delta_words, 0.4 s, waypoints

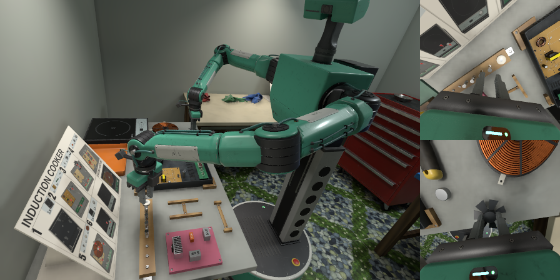R -27 602 1143, 0 100 0, -25 0 97, 28. L -149 566 544, 0 100 0, 51 0 86, 24. Base. Camera 661, 6 50 86, 99 -12 0

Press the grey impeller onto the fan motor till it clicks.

R left 43 up 30 near 74 tipaway 0 close 28 L left 1 near 1
